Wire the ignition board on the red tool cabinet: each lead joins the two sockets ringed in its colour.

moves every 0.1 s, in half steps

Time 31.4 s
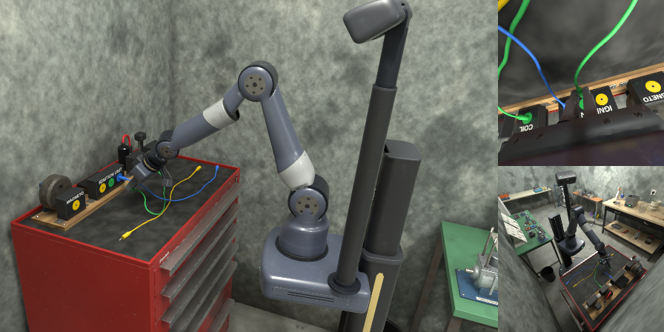C524 R411664559441578522465500406011e508563531

hold
R502498499
hold
R501498502
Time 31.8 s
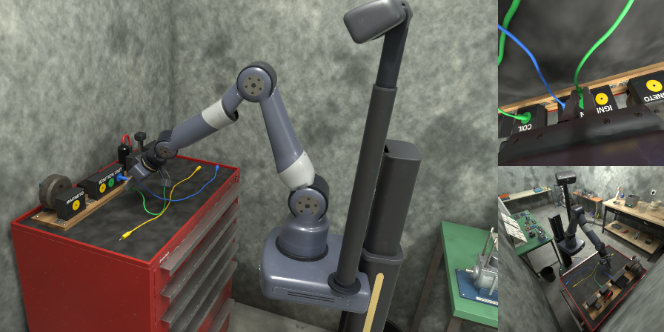C524 R411664559441578522465500406011e508563531

R493498508
R485498514
R478498515
R475496517
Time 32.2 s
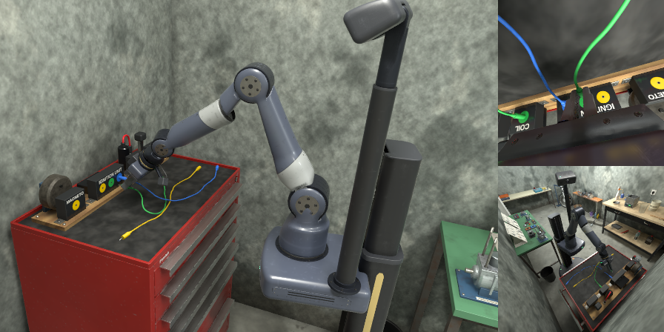C524 R408663561441578522465500406011e506564532

R476498514
R479500512
R482498509
R484498508
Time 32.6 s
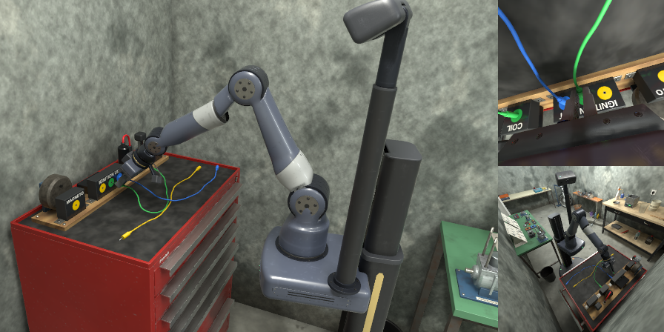C524 R402663564441578522465500406011e502567534

R484498508
R482498509
R478498509
R478498509
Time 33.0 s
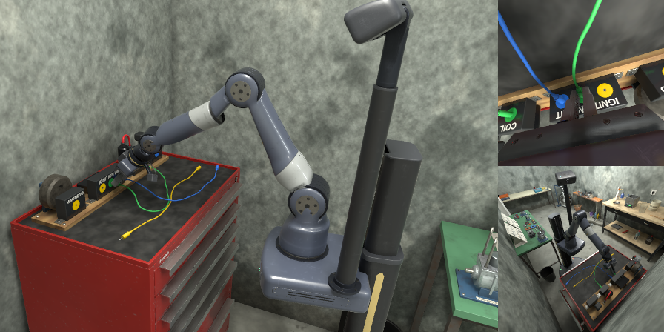C524 R399663565442578522465500406011e500569534

R482498509
hold
R493498504
R498498501
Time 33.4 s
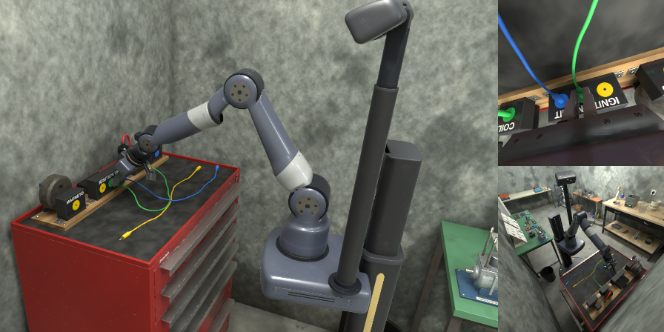C524 R399663565442579522465500406011e499569535

R503498501
R504498500
hold
R504498500
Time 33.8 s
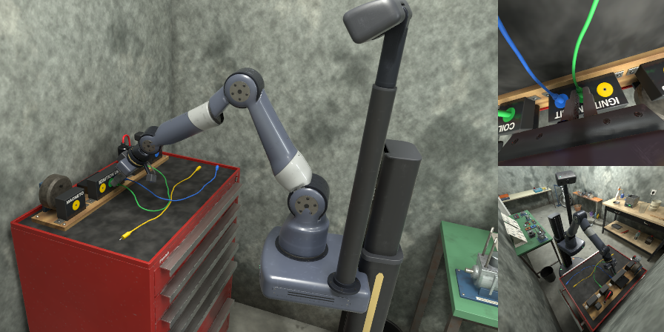C524 R399663565441578522465500406011e500568534

hold
hold
R504496500500502500521
hold
hold
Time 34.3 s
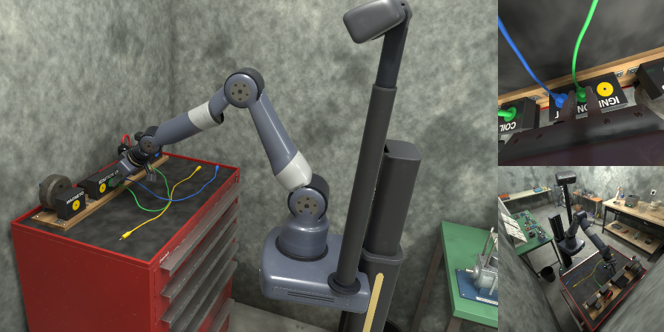C524 R399663565441578523464500407024e500568534

hold
hold
hold
R504494500500498500500
R508484498500494500500
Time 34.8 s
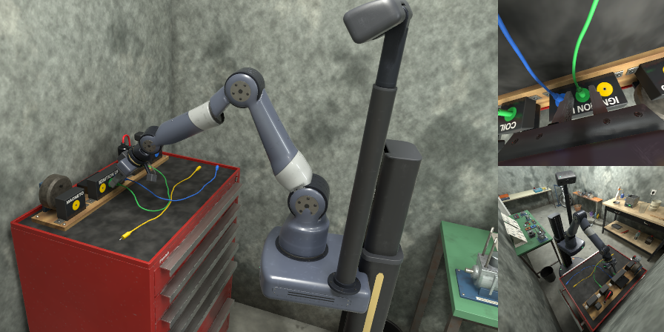C524 R399663565441578522464500407032e500568534

R515468495500488500500
R523450488500480500500
R531444480500474500500
R532450471500470500500
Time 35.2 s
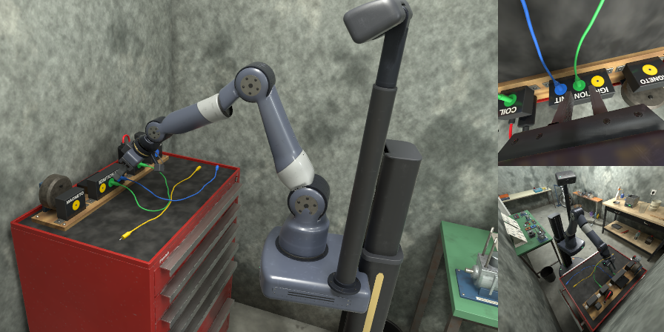C524 R403654562439578514478500402032e508563534

R530462461500466500500
R526476454500464500500
R524486448500462500500
R523494446500462500500
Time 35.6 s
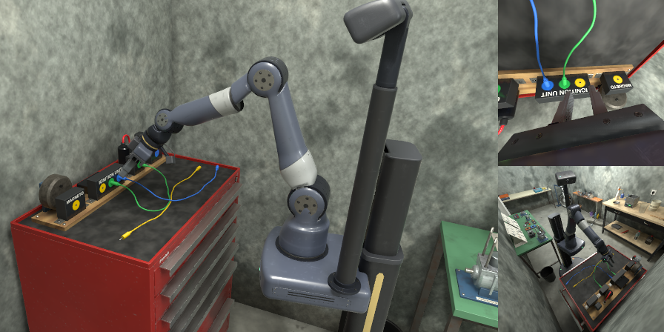C524 R409648552437577497505500400032e515559532

R522500445500464500500
R522502445500464500500
R521502443500462500500
R522504445500462500500
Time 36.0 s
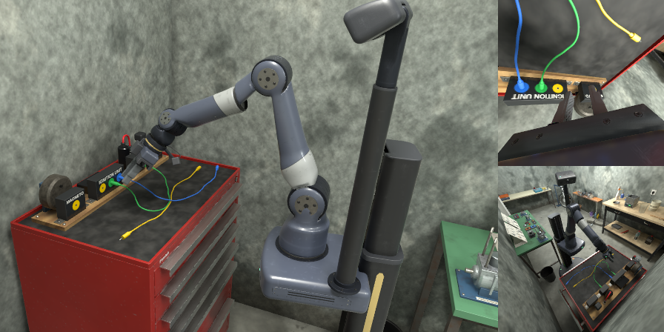C524 R413648542439577482528500404032e517558531

R522504445500464500500
R522502445500466500500
R522504445498464501500
R522506445497464499500
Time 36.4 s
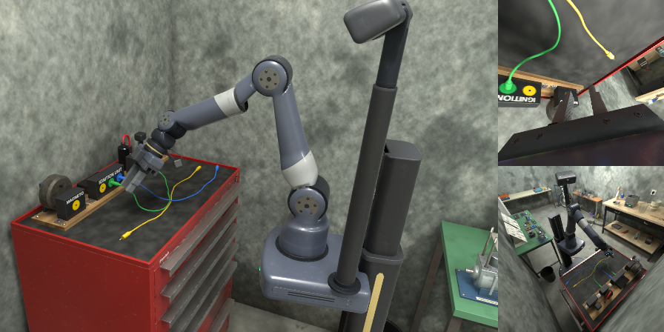C524 R418649528447577465556500417032e517558530

R520508446499464498500
R519510448500464500500
R519516453500464500500
R518524455500464500500
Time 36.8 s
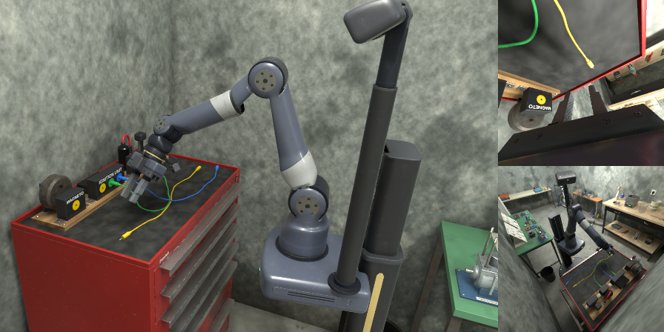C524 R421651517457577453574500433032e514559529

R515534463500466500500
R513540471498470501500
R507538483498476501500
R504532494500484500500
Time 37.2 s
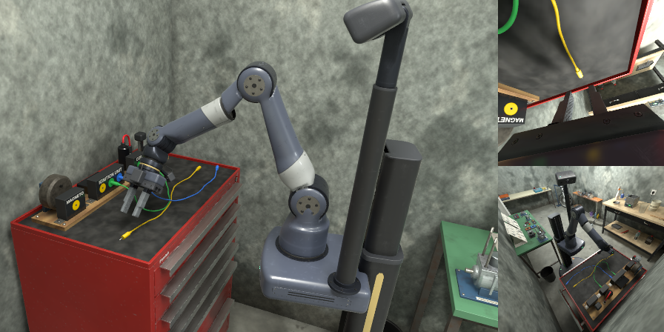C524 R424660510470577443589500454032e507563530

R504520498
R503508501500498500500
hold
hold
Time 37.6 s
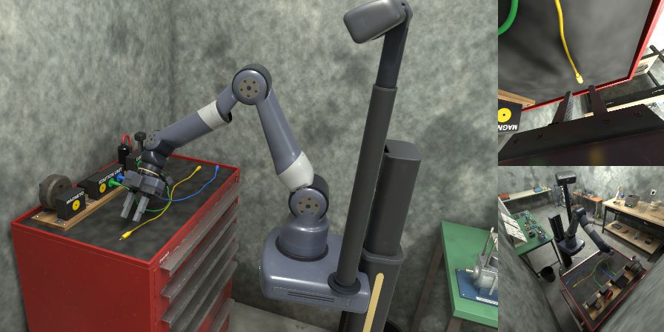C524 R424663510473577442590500457032e505565530

hold
R501506497
R499514494
R496524488
R495530485
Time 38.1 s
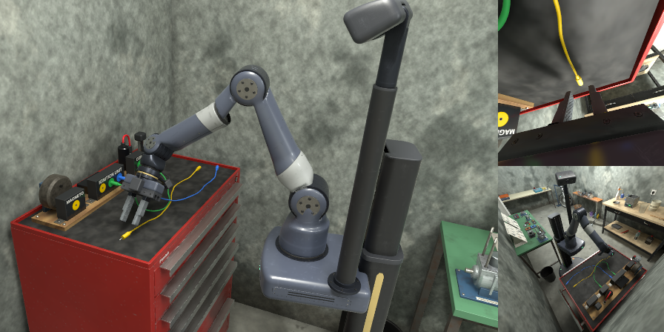C524 R423666508473577442590500457032e503566530

R496532487500502500500
R497528490
R497520495
R498516496
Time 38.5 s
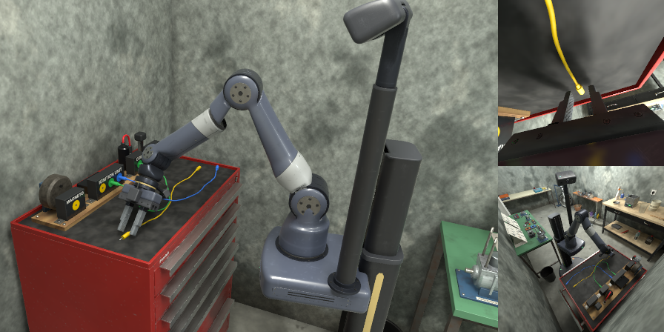C524 R422672506472577443590500456032e499568529

hold
hold
R503498501
R503498501500500500468
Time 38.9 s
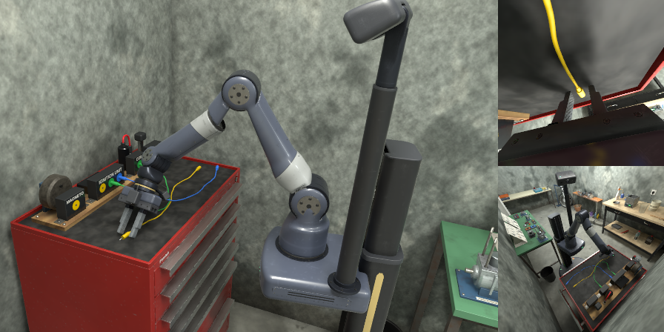C524 R422673505472577443590500456032e498569529

hold
hold
hold
hold
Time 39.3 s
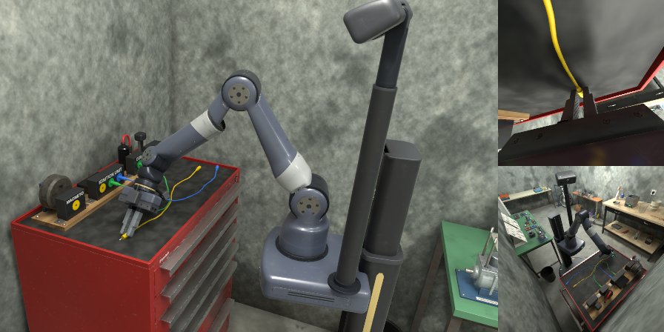C524 R422673505472577443590500456010e498569529

hold
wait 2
R503488501500504500500
R503472501500508500500
R501448502502516499500
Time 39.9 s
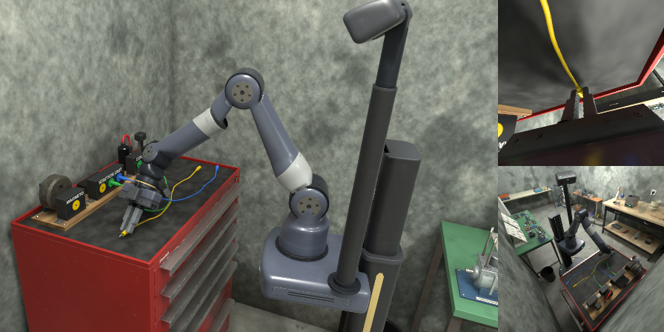C524 R422669505470577444588500452010e500567529

R499432503504526498500
R497432504502532499500
R493442504502536499500
R488458508502538499500
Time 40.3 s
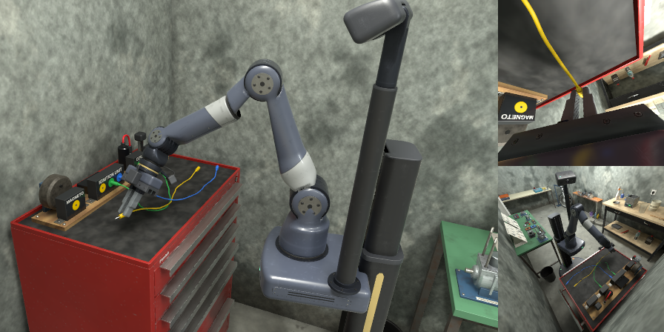C524 R420656506458579455573500432010e512560525

R487472509500538500500
R485484510500536500500
R484490512500538500500
R484494512501538502500
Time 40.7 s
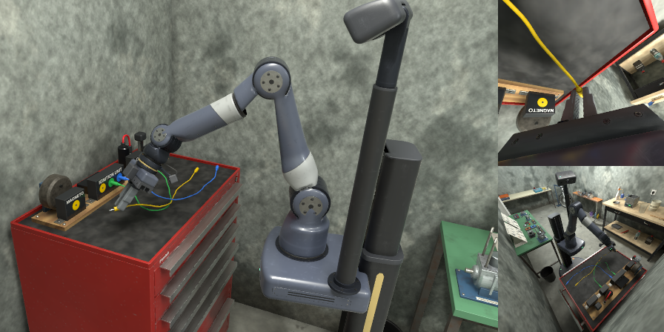C524 R417653509447579469551500414010e516558523

R484498512501538502500
R483498511498538501500
R483496511498538501500
R482496513500538500500
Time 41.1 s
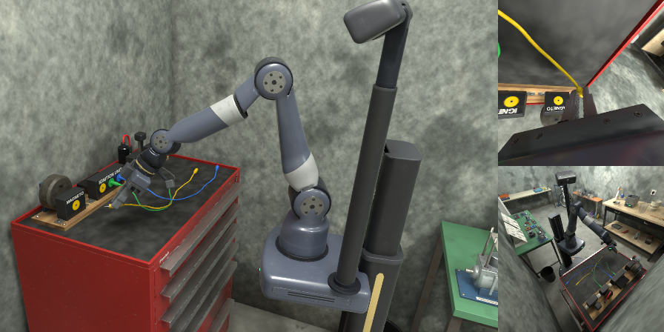C524 R413653511441579482528500404010e517558521

R482496513500538500500
R483498511500538500500
R484500512500538500500
R482502513498538501500
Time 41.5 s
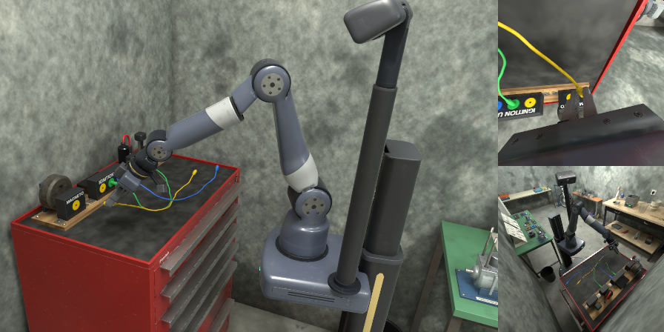C524 R409653514438579502497500400010e515559518

R480508514498540501500
R478520513501538502500
R474532515502534504500
R468542516500526504500
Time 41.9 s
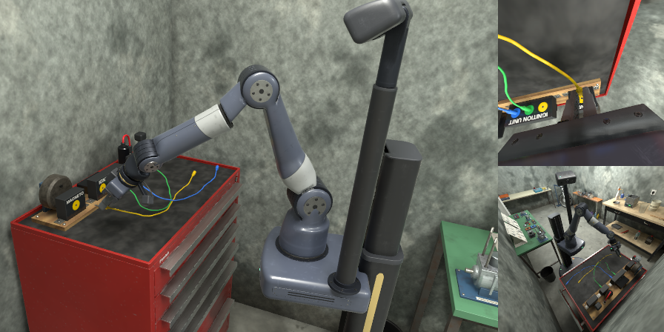C524 R403658516440578519471501404010e508562515

R463544516500518504500
R467528514499510503500
R475508512
R488500508
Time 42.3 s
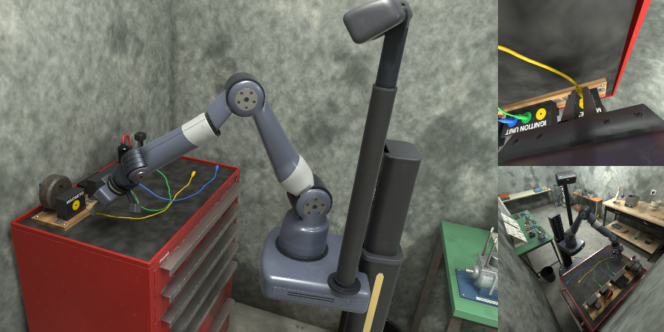C524 R396663519440577522465500406010e499568514

hold
hold
hold
R495496507
R485496514
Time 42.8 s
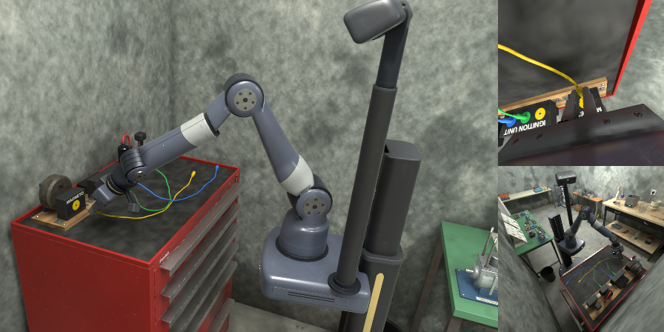C524 R395663520440577522465500406010e499568514

R478496518
R475496517
R477496516
R479498512
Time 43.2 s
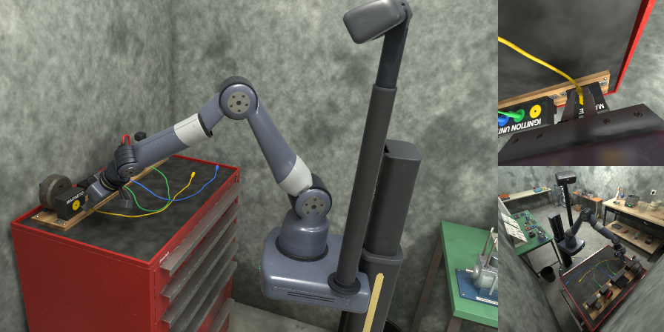C524 R389663523440577522465500406010e495571516

R482496509
R484498508
R482498509
R482498509
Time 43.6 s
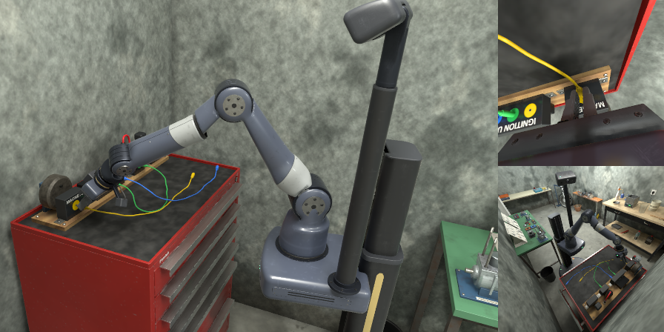C524 R386663525441578522465500406010e492573516

R478496511
R477496512
R478498511502500504500
hold
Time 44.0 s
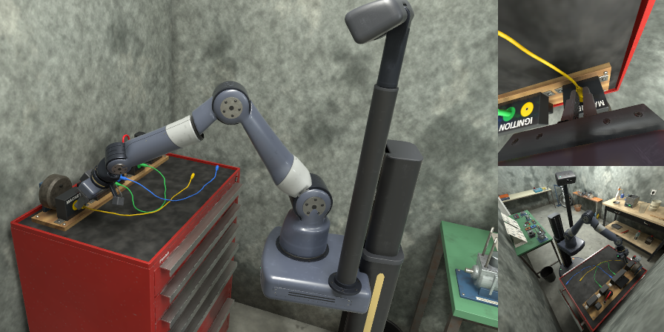C524 R384663525442578522465500406010e491575517

R493498504
R499498503
R503498501
R505496502
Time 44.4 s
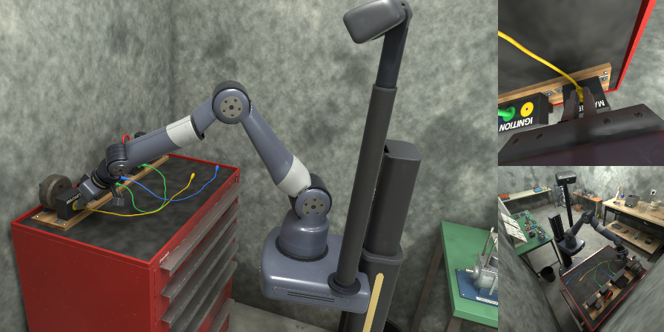C524 R384663525441577522465500406010e491574517

R507496501
hold
hold
R505496502500502500522
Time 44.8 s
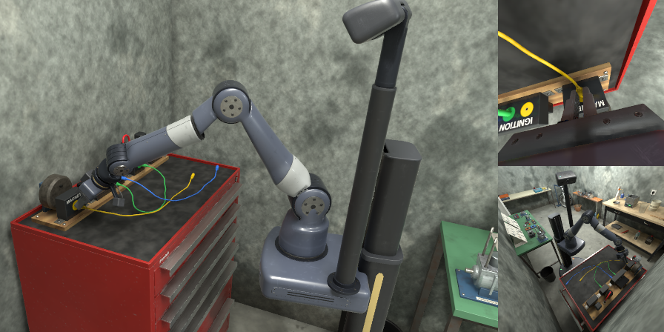C524 R384663525440577522465500406010e491574517

hold
hold
hold
hold
